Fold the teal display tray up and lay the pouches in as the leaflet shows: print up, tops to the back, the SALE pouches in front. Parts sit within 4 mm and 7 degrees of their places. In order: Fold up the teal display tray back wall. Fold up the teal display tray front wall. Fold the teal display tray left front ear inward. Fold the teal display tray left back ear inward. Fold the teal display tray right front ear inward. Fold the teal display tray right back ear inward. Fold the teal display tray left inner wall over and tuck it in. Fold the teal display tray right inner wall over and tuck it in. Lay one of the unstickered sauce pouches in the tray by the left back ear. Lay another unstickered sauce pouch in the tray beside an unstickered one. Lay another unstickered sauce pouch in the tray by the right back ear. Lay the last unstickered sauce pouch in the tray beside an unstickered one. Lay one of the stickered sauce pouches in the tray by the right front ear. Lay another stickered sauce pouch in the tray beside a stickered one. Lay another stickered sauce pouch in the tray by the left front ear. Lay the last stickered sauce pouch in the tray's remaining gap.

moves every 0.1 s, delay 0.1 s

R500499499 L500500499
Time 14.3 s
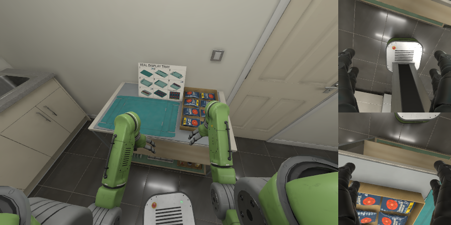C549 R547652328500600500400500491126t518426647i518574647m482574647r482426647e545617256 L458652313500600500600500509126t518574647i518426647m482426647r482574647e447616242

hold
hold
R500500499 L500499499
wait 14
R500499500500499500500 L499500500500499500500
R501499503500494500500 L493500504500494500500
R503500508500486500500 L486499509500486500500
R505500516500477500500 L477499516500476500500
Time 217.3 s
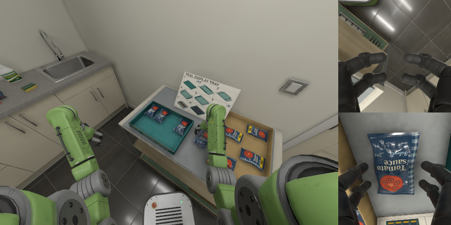C549 R558675346500600500423500564087t518449647i518552646m482552646r482448647e548631272 L390653323500600500400500491024t519520631i518480631m482480631r482519630e430619264

R500512499
R500506499
hold
hold
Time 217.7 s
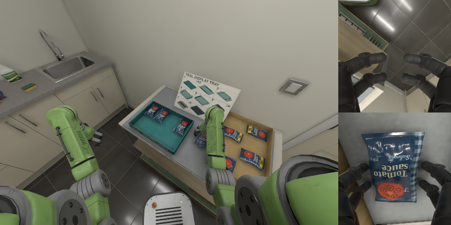C549 R557680346500600500423500564087t518449647i518552646m482552646r482448647e548633271 L390653323500600500400500491024t519520631i518480631m482480631r482519630e430619264

Ri500497500m500497500r500503500
Rt500505500i500491500m500491500r500508500
Rt500509500i500487500m500487500r500512500
Rt500510500i500487500m500487500r500512500
Rt500508500i500488500m500488500r500512500
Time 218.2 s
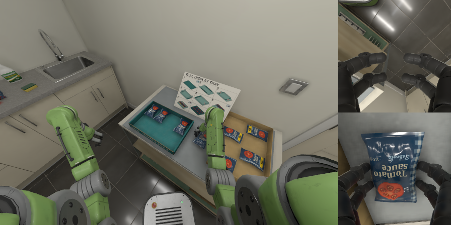C549 R557680346500600500423500564075t518454647i518545646m482545646r482455647e548633271 L390653323500600500400500491024t519520631i518480631m482480631r482519630e430619264

Rt500507500i500489500m500489500r500512500
Rt500507500i500495500m500495500r500499500
Rt500511500i500501500m500501500r500499500
Rt500505499i500491499m500492499r500509499
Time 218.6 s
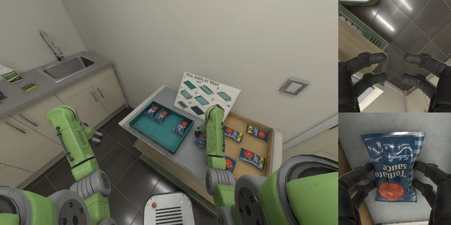C549 R557679346500600500423500564067t518458647i518540647m482541647r482456647e548633271 L390653323500600500400500491024t519520631i518480631m482480631r482519630e430619264

Rt500510498i500482497m500482497r500519497
Rt500514497i500475495m500474495r500525495
Rt500515498i500476496m500476496r500524496
Rt500516497i500478495m500479496r500521496
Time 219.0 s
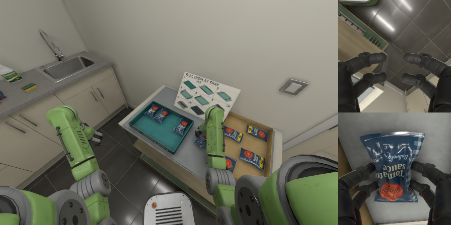C549 R557679346500600500423500564054t518463646i518533645m482532645r482467645e548633271 L390653323500600500400500491024t519520631i518480631m482480631r482519630e430619264

R501498499t500515497i500479495m500481496r500519496
R501492499t500513498i500482497r500516497
R501479499t500508499i500489498m500489498r500511498
R498467500t500505500i500493499m500493499r500507499
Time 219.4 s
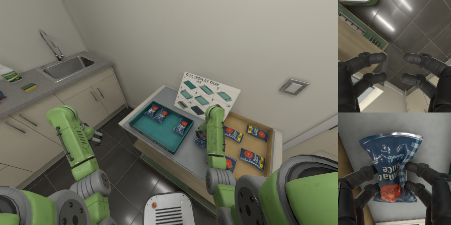C550 R557677346500600500423500564037t518471645i518524645m482524645r482475645e548633271 L390653323500600500400500491024t519520631i518480631m482480631r482519630e430619264

R488463507500499500500i500495499m500495500r500505500
R475465516t501502500i500497500m500496500r500503500e495471519 Le500501501
R461476526500498500500
R450488534500497500500t500493501i500512502m500509501r500492501
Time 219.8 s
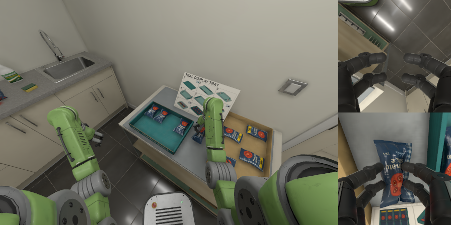C549 R550664351500600500423500563029t518475645i518520645m482524646r482475646e547626276 L390655323500600500400500491024t519520631i518480631m482480631r482519630e430621264

R447498535500497500500t500493501i500512502m500511500r500490501
R465498523m500511500r500491500
Rm500504500
Ri500502500m500499500r500504500
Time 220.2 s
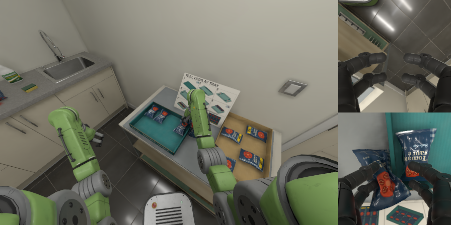C550 R533663362501600499421501561047t519468646i518531647m482535647r482459647e541622288 L390656323500600500400500491024t519520631i518480631m482480631r482519630e430621263

R501499498500500500500r500508500
Rr500511500
Rr500513500
Rr500514499
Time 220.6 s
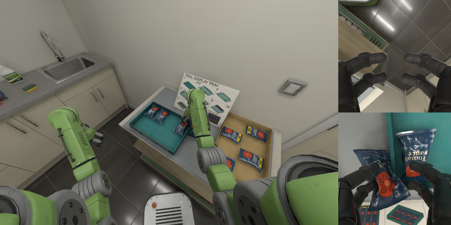C549 R533663363502600499421502561049t519468646i518532647m482533647r482459647e540621290 L390655324500600500400500491024t519520631i518480631m482480631r482519630e430621264

Rr500514499
Rr500513498
Rr500512498
Rr500511498
